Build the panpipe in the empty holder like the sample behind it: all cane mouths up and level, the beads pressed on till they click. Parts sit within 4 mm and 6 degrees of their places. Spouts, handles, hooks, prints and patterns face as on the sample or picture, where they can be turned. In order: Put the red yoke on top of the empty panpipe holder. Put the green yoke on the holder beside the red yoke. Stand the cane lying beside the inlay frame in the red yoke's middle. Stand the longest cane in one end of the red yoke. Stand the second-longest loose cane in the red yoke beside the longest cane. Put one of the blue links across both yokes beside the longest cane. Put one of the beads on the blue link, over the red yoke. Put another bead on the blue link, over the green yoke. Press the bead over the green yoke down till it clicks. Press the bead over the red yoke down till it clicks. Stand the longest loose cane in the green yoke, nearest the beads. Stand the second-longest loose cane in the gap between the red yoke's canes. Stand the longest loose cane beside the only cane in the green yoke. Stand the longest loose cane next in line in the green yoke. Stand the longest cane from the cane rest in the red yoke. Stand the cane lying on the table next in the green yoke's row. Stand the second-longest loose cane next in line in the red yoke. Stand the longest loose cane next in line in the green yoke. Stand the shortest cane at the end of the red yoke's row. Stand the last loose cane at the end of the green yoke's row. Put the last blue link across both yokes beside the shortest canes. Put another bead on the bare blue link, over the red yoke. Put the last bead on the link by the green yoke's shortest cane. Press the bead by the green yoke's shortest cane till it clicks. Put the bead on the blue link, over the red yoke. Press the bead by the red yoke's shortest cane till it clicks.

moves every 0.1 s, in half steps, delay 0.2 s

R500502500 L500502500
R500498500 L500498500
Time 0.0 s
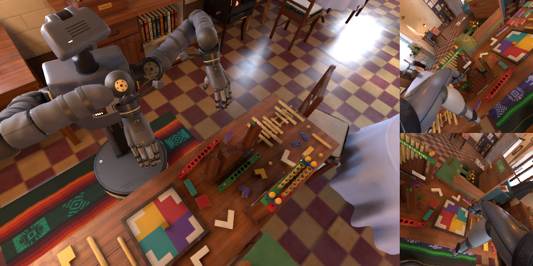C558 R470657331500600500549500413096t515488623i521606624m504606625r487607622l472604602e389620312 L525660390500600500451500587096t515512623i521394624m504394625r487393622l472396602e509640487

R500488500e499484502 L500488500e500486500
R498476499e499470502 L500476500e500472500
R497464501e499460502 L499464502e500460500
R497454501e499456502 L497454501e501456498
R500450500e500452504 L500450500e502452496
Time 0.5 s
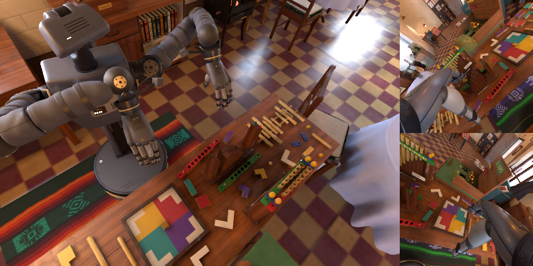C558 R470653331500600500549500413096t515488623i521606624m504606625r487607622l472604602e388617312 L525656390500600500451500587096t515512623i521394624m504394625r487393622l472396602e510638487

R500456500e501454503 L500458500e501454498
R500462500e499456502 L500462500e500456500
R500462500e499458502 L500462500e501458498
R500464500e499458502 L500464500e501460498
R500464500e500458500 L498464499e501458498
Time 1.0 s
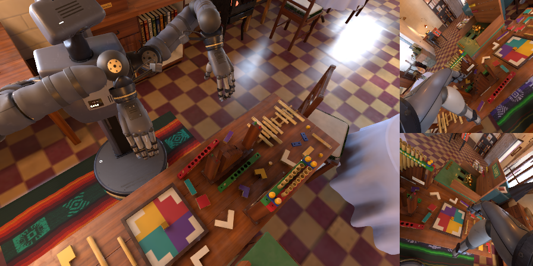C558 R470640331500600500549500413096t515488623i521606624m504606625r487607622l472604602e388606312 L525644390500600500451500587096t515512623i521394624m504394625r487393622l472396602e510626487

R500462500e500456500 L498462499e500456500
R498458499e499454502 L499458502e500454500
R498458499e499454502 L499458502e500456500
R498460499e499456502 L500460500e500456500
R500462500e499458502 L500462500e501456498
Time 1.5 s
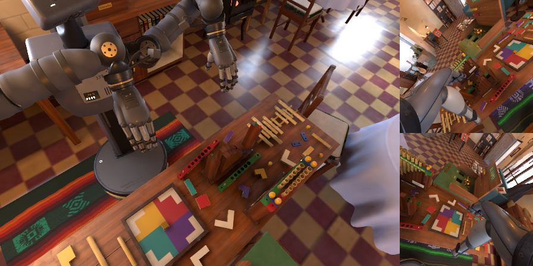C558 R470629331500600500549500413096t515488623i521606624m504606625r487607622l472604602e389595312 L525633390500600500451500587096t515512623i521394624m504394625r487393622l472396602e510615487

R500464500e500458500 L500464500e500458500
R500468500e500458500 L500468500e499458502
R500476500e501464498 L500478500e499464502
L499490502
hold
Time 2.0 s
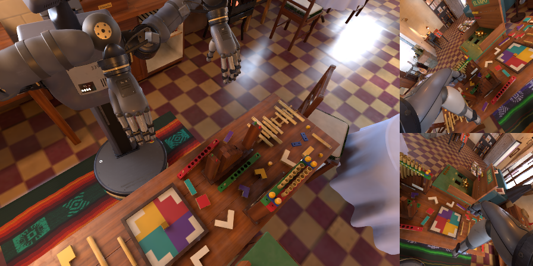C558 R470619331500600500548500413096t515488623i521606624m504606625r487607622l472604602e388584312 L525623390500600500451500587096t515512623i521394624m504394625r487393622l472396602e510604487

R500502500
hold
L500500500
hold
hold
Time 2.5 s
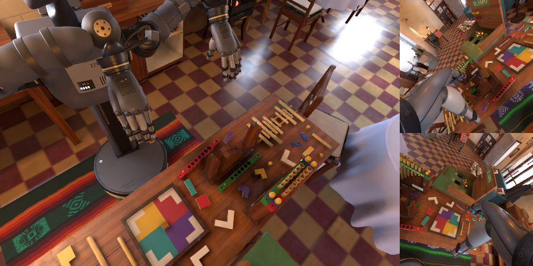C558 R470618331500600500549500413096t515488623i521606624m504606625r487607622l472604602e389582312 L525622390500600500451500587096t515512623i521394624m504394625r487393622l472396602e509602487

Li501500500m501500500r500516501l500505502
Li502500500r500543492l502529507
Li502500500m502500500r502561465l506557491
Lr503546448l507557463
Ll504531455
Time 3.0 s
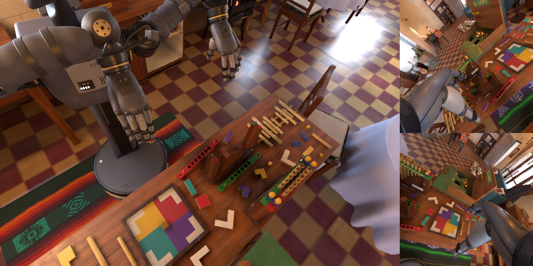C558 R470618331500600500549500413096t515488623i521606624m504606625r487607622l472604602e389582312 L525622390500600500451500587096t515512623i523395624m505394625r487427618l473416609e509602487

Ll500507469
Ll500500490
Lr500499496l501499495
L503506499
L511516496499496502500r500500498l501500499e512510492
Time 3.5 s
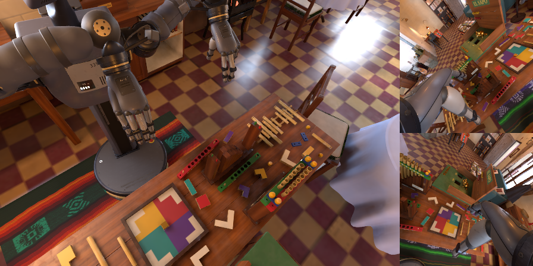C558 R470618331500600500549500413096t515488623i521606624m504606625r487607622l472604602e389582312 L525622390500600500451500587096t515512623i523394624m506394625r490460570l478462562e509602487

L522530490500492504500r500500499l500500499e529526485
L533548480500488504500l500500499e545544475
L540562470502484505500l500499500e554552465
L539574459502484505500e560562451
L534578445501484503500e564568439
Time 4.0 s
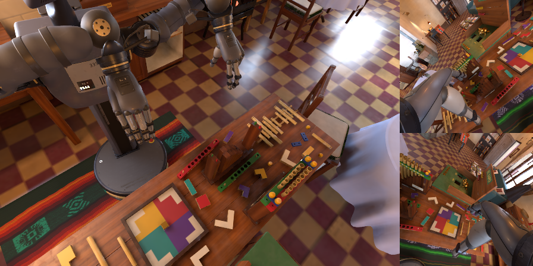C558 R470618331500600500549500413096t515488623i521606624m504606625r487607622l472604602e389582312 L530629387497600500446499584096t515512623i523394624m506394625r490460566l479461559e515607485

L526580435502484501500e563568430
L516574428502486496500l500501500e557562421
L505566427501488494500e549556419
Re499496502 L498556433501490494500e537546425
L493540444499492493500
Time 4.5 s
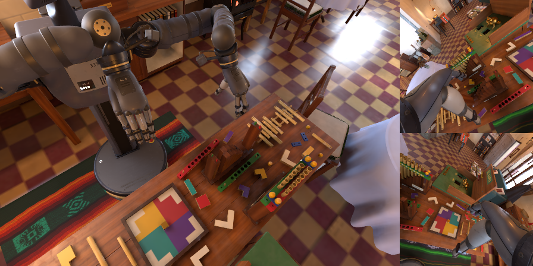C558 R470618331500600500549500413096t515488623i521606624m504606625r487607622l472604602e389582312 L537648371495600501435496576096t515512623i523394624m506394625r490460566l479461560e530624468

L493524459499496493500
L493516477
L497508492499500497500
hold
hold
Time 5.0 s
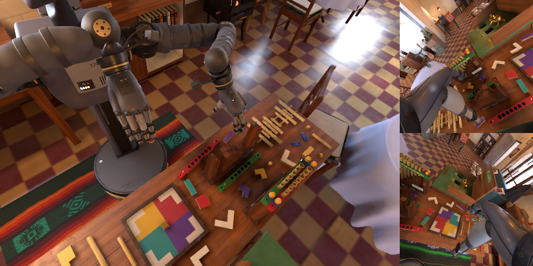C558 R470618331500600500549500413096t515488623i521606624m504606625r487607622l472604602e389581312 L536656360500600501431499572096t515512623i523394624m506394625r490460566l479461560e536632453

hold
hold
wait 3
L493516501t500499500m500501500
L487532500500498500500t500496501i500507501m500504500
L477554502t500488501i500515501m500512500
